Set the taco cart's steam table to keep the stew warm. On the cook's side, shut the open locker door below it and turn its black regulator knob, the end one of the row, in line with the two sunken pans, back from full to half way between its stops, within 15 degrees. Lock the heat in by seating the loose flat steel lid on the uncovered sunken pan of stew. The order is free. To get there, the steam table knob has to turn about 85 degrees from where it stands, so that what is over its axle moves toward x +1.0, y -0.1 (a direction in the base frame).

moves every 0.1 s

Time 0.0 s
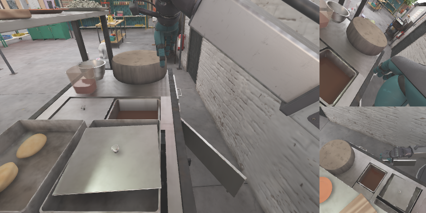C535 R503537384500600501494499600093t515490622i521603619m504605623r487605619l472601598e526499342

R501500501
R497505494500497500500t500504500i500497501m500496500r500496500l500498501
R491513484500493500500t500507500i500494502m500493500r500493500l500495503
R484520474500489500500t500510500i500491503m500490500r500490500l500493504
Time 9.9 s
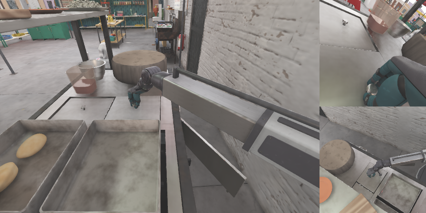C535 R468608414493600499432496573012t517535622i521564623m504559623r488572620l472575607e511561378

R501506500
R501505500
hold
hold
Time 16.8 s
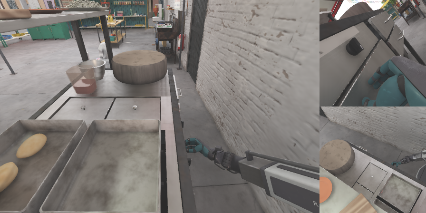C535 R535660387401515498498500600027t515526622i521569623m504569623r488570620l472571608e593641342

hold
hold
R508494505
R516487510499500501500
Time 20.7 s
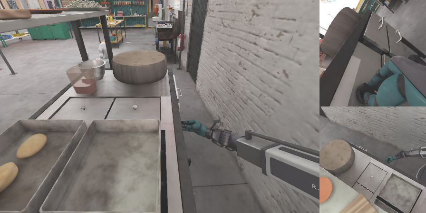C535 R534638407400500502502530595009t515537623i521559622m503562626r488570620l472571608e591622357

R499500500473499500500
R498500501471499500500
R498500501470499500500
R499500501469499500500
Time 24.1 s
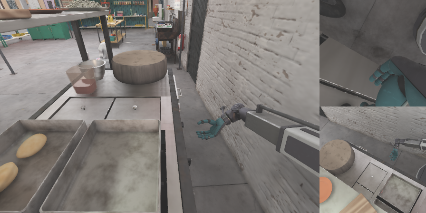C535 R559645406400500501500597476045t515517622i521577623m504578623r488586620l472588605e611609385

R512505501r500497500
R504502501r500497500l500497501
Rr500497500
Rr500497500l500498501
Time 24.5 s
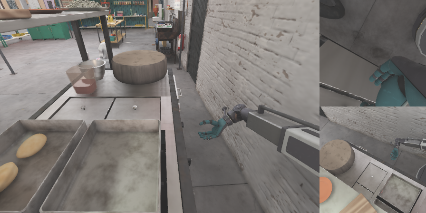C535 R561645406400500501500597476045t515517622i521577623m504578623r488582620l472584606e613610385

Rr500497500l500498501
Rr500497500l500497501
hold
Rl500497501
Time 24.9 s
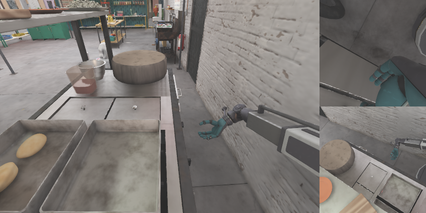C535 R561645406400500501500597476045t515517622i521577623m504578623r488579620l472581607e613610385

hold
hold
hold
hold
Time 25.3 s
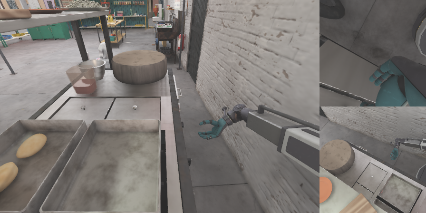C535 R561645406400500501500597476045t515517622i521577623m504578623r488579620l472580607e613610385

done
